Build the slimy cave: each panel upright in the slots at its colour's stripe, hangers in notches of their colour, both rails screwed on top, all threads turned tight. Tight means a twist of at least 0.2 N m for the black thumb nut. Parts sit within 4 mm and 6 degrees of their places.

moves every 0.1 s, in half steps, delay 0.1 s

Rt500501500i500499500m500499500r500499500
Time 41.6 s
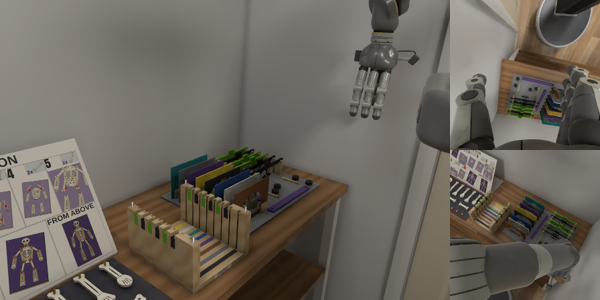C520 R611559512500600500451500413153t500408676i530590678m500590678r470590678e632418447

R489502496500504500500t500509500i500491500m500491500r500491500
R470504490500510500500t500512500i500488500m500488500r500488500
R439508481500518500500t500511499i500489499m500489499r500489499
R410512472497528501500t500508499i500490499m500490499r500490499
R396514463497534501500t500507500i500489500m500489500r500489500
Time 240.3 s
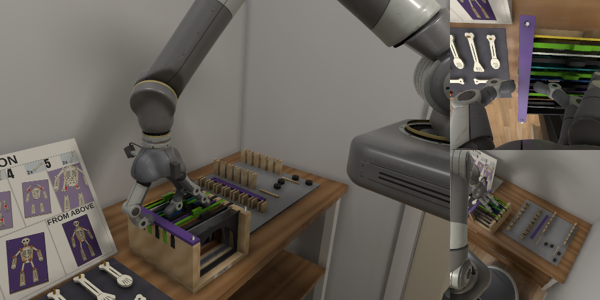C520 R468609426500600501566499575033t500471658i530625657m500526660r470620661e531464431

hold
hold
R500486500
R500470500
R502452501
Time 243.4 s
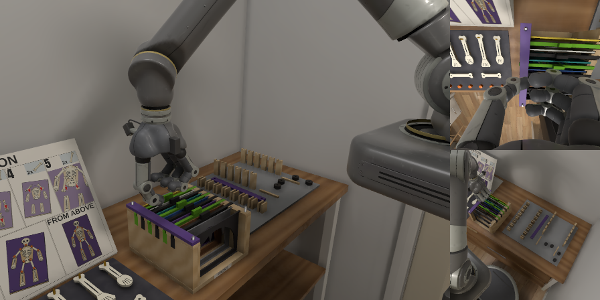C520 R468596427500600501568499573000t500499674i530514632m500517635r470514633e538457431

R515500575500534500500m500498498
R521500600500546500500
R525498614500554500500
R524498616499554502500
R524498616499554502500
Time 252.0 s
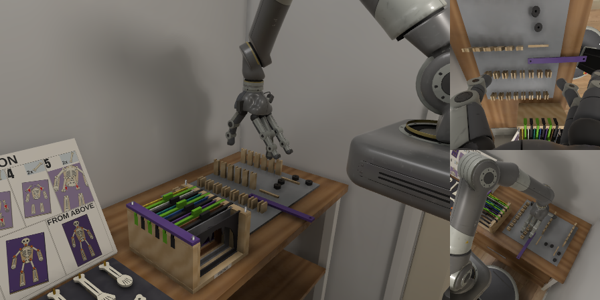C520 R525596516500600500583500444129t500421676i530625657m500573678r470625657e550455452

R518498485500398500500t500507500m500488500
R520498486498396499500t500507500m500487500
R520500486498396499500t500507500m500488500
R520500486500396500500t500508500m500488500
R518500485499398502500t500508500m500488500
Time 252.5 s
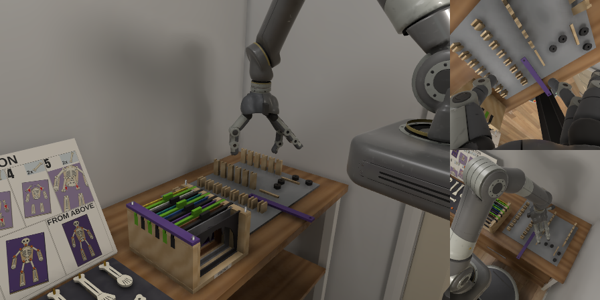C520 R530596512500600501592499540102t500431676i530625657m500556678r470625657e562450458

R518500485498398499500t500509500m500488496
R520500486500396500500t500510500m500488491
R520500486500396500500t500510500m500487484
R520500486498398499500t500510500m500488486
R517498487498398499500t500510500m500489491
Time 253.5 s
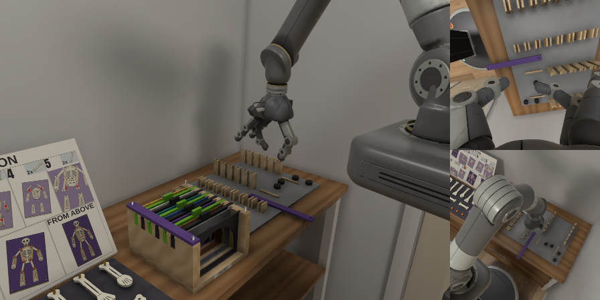C520 R541596503500600500419500559042t500463661i530625657m500527660r470625657e583446466

R520502486500398500500t500509494
R520504486500398500500t500507499
R520508486498396499500t500498504i500498501m500493497r500498501
R520512486498396499500t500494503i500499500m500500499r500499500
R520518486500398500500t500502500i500500499m500500499r500500499
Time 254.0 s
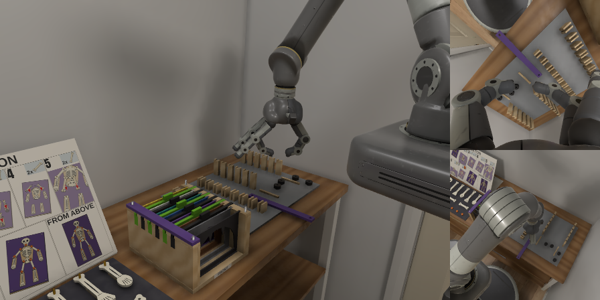C520 R546598500500600500404500474033t500467660i530623658m500523659r470623658e593447470

R517526487500402500500m500503501r500502499
R512536489500420500500m500502501
R509548492500444500500i500500501e502530537
R506558496500470500500
R503562499i500500501
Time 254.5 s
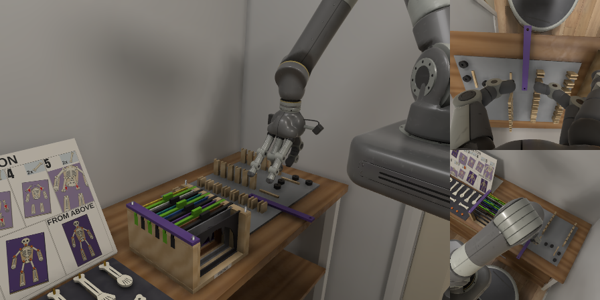C520 R549611497500600500440500420033t500471658i530625657m500526660r470624658e594454478

R500564500
R500564500
R500554500
R500540500
R502522501
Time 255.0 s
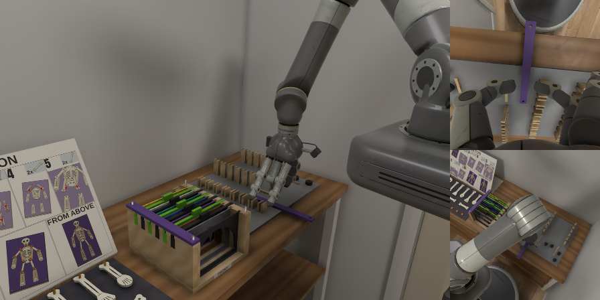C520 R549625497500600500439500421032t500471658i530624657m500526660r470624658e585464485

hold
hold
hold
hold
R500514494500502500500
R499530489500504500500
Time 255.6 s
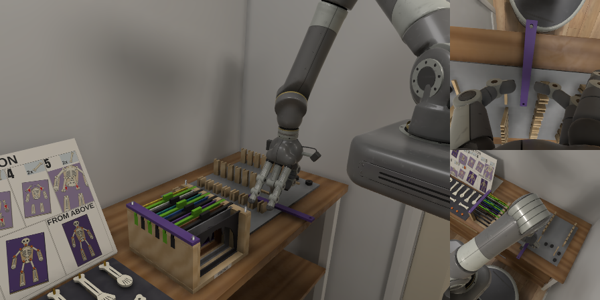C520 R549627497500600500439500421032t500471658i530624657m500526660r470624658e583465486

R499542491501504498500
R500546494
R501538496
R501526498
R500518500
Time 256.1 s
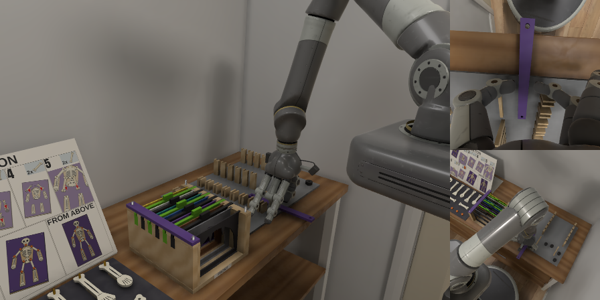C520 R549637495501600500437500422032t500471658i530624657m500526660r470624658e572472487

R499514502
R499508502
hold
R501502498
hold
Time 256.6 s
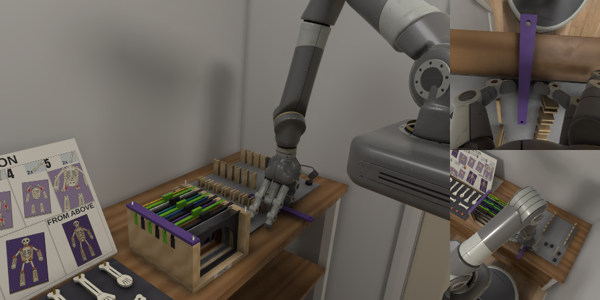C520 R549639495501600500437501422032t500471658i530624657m500526660r470624658e570474487

Rt500504500m500496501
Rt500505500
Rm500495501
R502502501500502500500t500504500m500495500
Rt500503500m500495500
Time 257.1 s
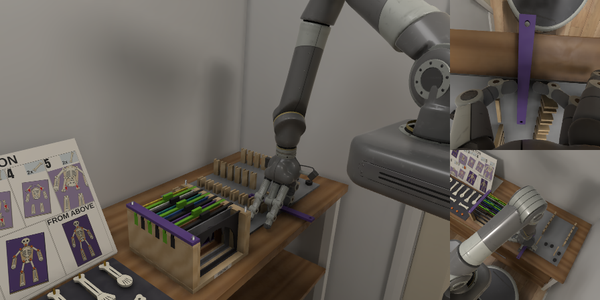C520 R549639495500600500437500422026t500475658i530624657m500524660r470624658e570473487

Rt500503500m500495500
Rt500503500m500495500
Rt500503500m500495500
Rt500499500m500499500
Rt500505497i500498501m500490495r500499501
Rt500511493i500495504m500481489r500495504
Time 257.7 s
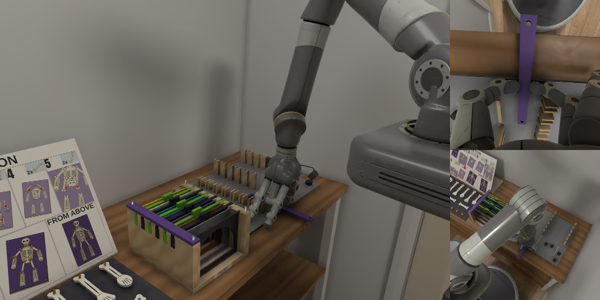C520 R549639495500600500437501423019t500477658i530624657m500519660r470624658e570473487

Rt500516490i500491507m500475484r500491507
Ri500492506m500477486r500491507
Rt500516491i500495504m500475485
Rt500516492i500498501r500492506
Ri500499501r500492506
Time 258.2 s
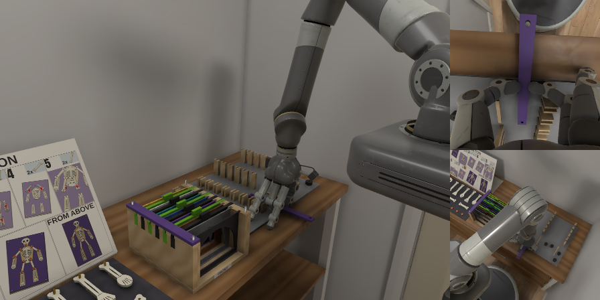C520 R549639495500600500437500422015t500479657i530610669m500517659r470619662e571474488

hold
R499500502i500496503r500492506
R499490502i500498502
R501476503
R502466501r500492505
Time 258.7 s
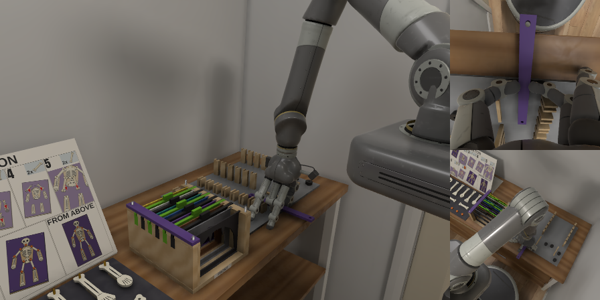C520 R549636495500600500437500423015t500479657i530607671m500517660r470612667e573472487

R500460500r500492505
R499466497r500492505
R500476500r500492505
R500488500r500493504
R500496500
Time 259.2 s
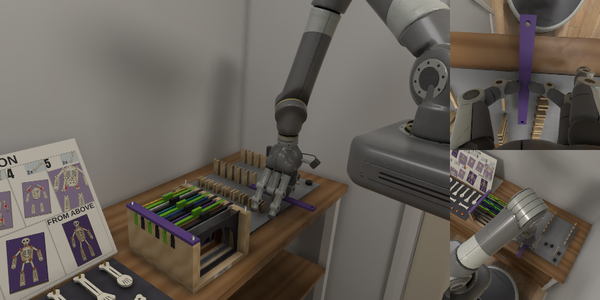C520 R549629495500600500437501423015t500479657i530606671m500517660r470602673e578466485

hold
hold
Ri500506496r500509494
Rr500515490
Ri500506496r500515490
Ri500506496r500515490
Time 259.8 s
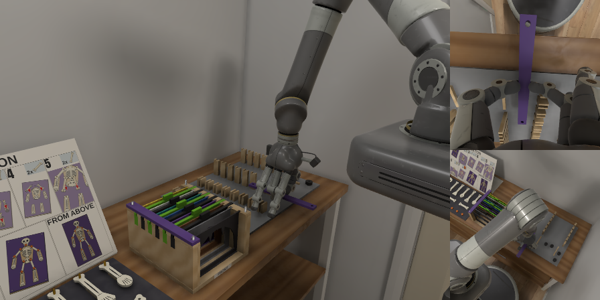C520 R549629495500600500437501423015t500479657i530611668m500517660r470609669e579466485

Ri500506496r500512491
Ri500506495r500511492
Ri500506495r500507494
Ri500509492
hold
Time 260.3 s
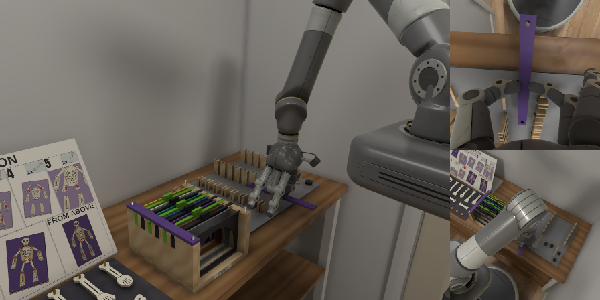C520 R549629495500600500437501423015t500479657i530618662m500517660r470625656e579466485

hold
R500474500
R500446500
R500420500
R499404497
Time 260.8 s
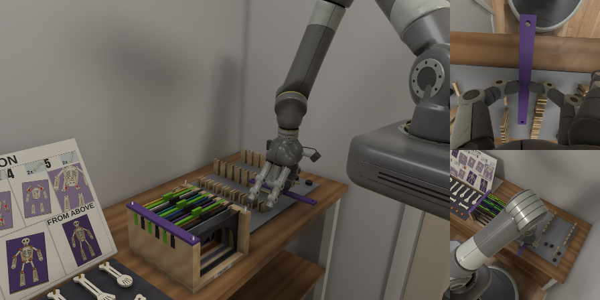C520 R549618495500600501437501423015t500479657i530624657m500517660r470626656e586459481

R492398493
R480402485
R455426466
R430456445
R411482432498502499500e456498485
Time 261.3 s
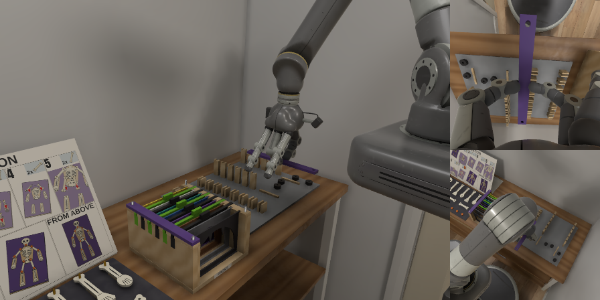C520 R540596488500600501437501423015t500479657i530624657m500517660r470626656e592446468

R406496428e445508494
R407500426
R405500426499502502500
R405500426
R407500426
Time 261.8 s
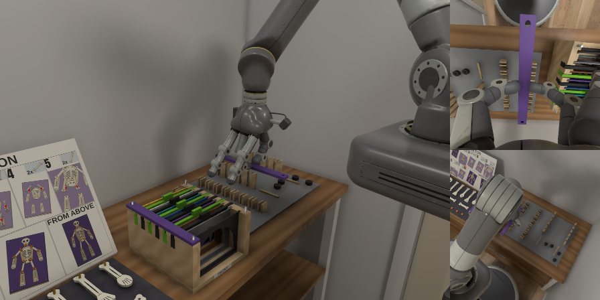C520 R517596470501600500435501424015t500479657i530624657m500517660r470626656e574449464

R410500428
R417502434497502501500
R437514449
R462528470
R483534488
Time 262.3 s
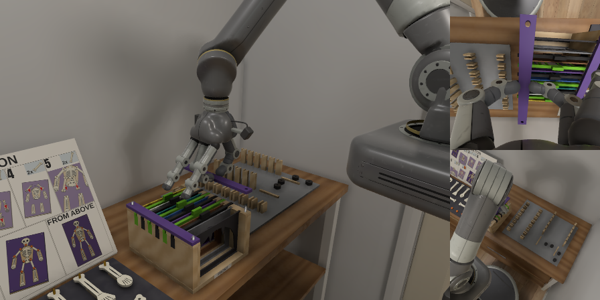C520 R496598453501600500434500425015t500479657i530624657m500517660r470626656e558455461

R496532499
R501518498
R502504501
hold
hold
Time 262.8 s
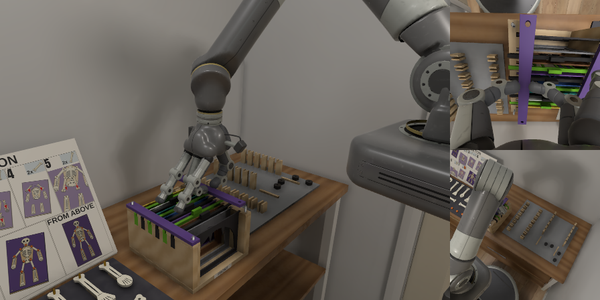C520 R494603452500600499434500425015t500479657i530624657m500517660r470626656e556457462

hold
R500500500
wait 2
R508502509
R516504516
R519506519501500498500
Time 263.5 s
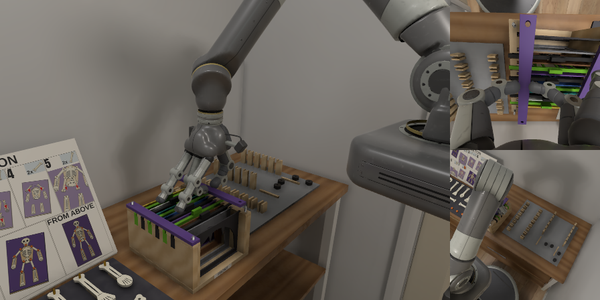C520 R496604453500600499434500424015t500479657i530624657m500517660r470626656e557457463

R518506517
R509508510
R503510503
R502512501
R500510500
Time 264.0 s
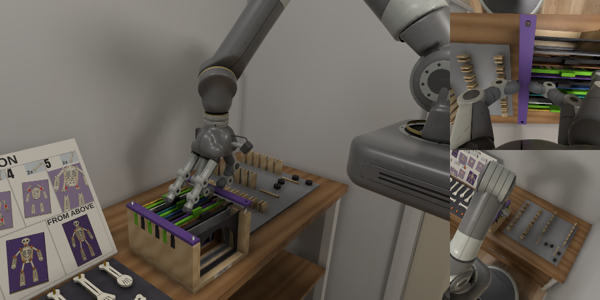C520 R498606456501600500434500424015t500479657i530624657m500517660r470626656e556458464

R500506500
hold
hold
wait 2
R500504500
R500508500
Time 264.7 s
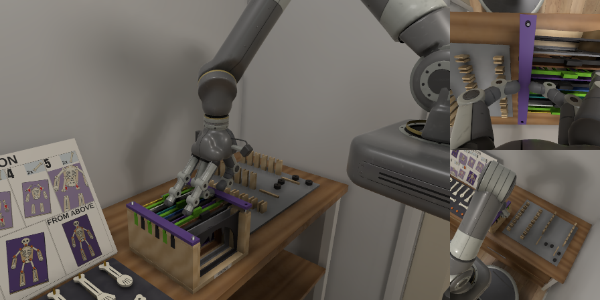C520 R498608456501600500434500424015t500479657i530624657m500517660r470626656e556459464

R500510500
R500508500
R500506500
hold
hold
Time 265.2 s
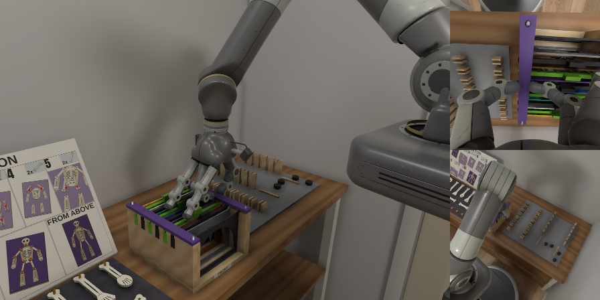C520 R498610456501600500434500424015t500479657i530624657m500517660r470626656e555460465

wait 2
Rt500508496i500501499m500486493
Rt500501500i500500501m500499500
Rt500498500m500501500
Rt500497500m500503500
Rt500495500m500504500
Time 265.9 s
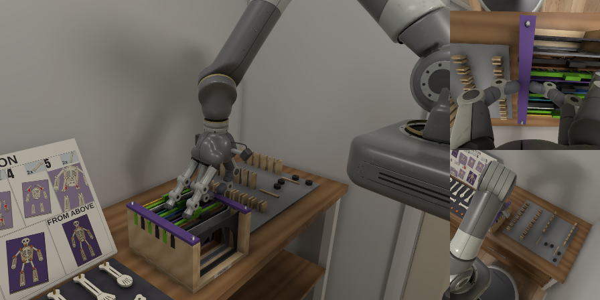C520 R498610456501600500434500424018t500477657i530624657m500519660r470626656e555460465

Rt500492500m500509500
Rt500494500r500499501
Rt500497500i500501500m500505500
Rm500502500
hold
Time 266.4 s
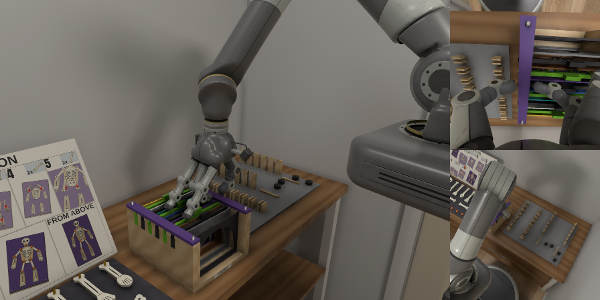C520 R498610456501600500434500424032t500471657i530625656m500526660r470625656e555460465

hold
hold
R500484500
R500466500
R502450501
R502444501e534472494
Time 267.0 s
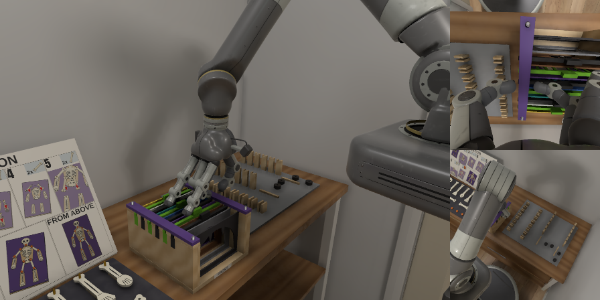C520 R498605456501600500434500424032t500471658i530624658m500526660r470625656e558456463

R500452500e528478497
R500470500
R501488498
hold
R500500500
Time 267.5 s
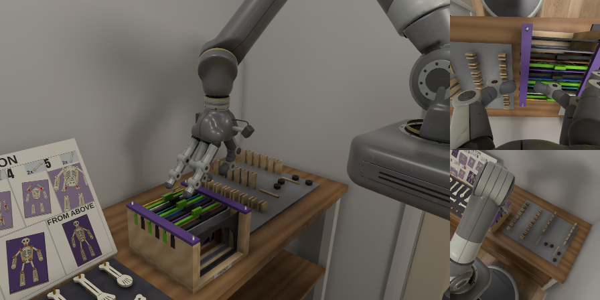C520 R499596456501600500435500424032t500471658i530624658m500526660r470625656e563452462

hold
Rt500499501
Rt500493508m500508507
Rt500476517m500527517
Rt500453520m500549519
Rt500448512m500554510
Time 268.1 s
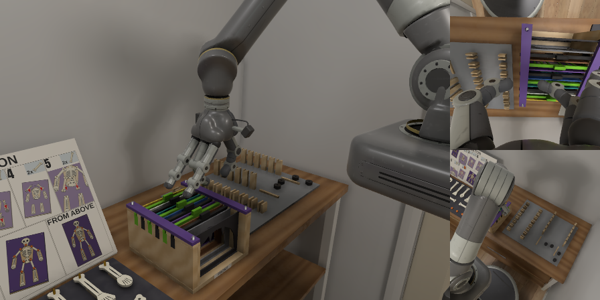C520 R498596456501600500434500424077t500451673i530624658m500551677r470625656e563453462

Rt500461504
Rt500479499m500520498
Rt500487497m500507499
hold
R501500503500502500500t500501499m500496500
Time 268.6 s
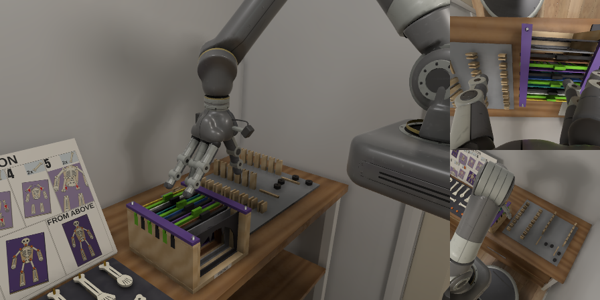C520 R498596456501600500434500424153t500409677i530624658m500591678r470625656e563453462

R509500516500510500500t500510499m500488500
R523500533500520500500
R542500556499534502500t500510499m500490499
R556500578499548502500t500508499m500490499
R565500589499556502500t500508500m500489500
